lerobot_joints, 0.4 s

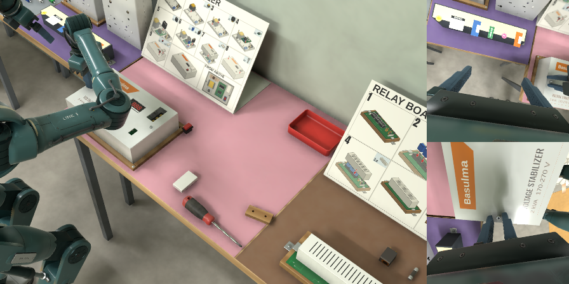R joints 72 9 -73 83 -110 101 142, 468 10 87, 1 -1 -100, -95 -31 0, 20. L joints 78 58 -68 126 -111 92 64, 447 219 183, 43 -1 -90, 0 -100 1, 110. Torso joints 318. Base. Camera -177 -1083 1214, 48 44 -76, 67 -74 0
{"right_j1.pos": 72.3, "right_j2.pos": 9.2, "right_j3.pos": -73.2, "right_j4.pos": 83.3, "right_j5.pos": -109.7, "right_j6.pos": 101.2, "right_j7.pos": 141.6, "right_grip.pos": 18, "left_j1.pos": 77.6, "left_j2.pos": 58.1, "left_j3.pos": -67.8, "left_j4.pos": 126.4, "left_j5.pos": -111.3, "left_j6.pos": 92.1, "left_j7.pos": 64.4, "left_grip.pos": 100, "t1.pos": 317.9, "forward.pos": 0.0, "left.pos": 0.0, "turn_left.pos": 0.0}

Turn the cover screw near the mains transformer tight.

{"right_j1.pos": 75.1, "right_j2.pos": 10.0, "right_j3.pos": -76.6, "right_j4.pos": 83.5, "right_j5.pos": -106.3, "right_j6.pos": 98.6, "right_j7.pos": 102.6, "right_grip.pos": 18, "left_j1.pos": 77.6, "left_j2.pos": 58.1, "left_j3.pos": -67.8, "left_j4.pos": 126.4, "left_j5.pos": -111.4, "left_j6.pos": 92.1, "left_j7.pos": 64.4, "left_grip.pos": 100, "t1.pos": 317.9, "forward.pos": 0.0, "left.pos": -0.1, "turn_left.pos": 0.0}
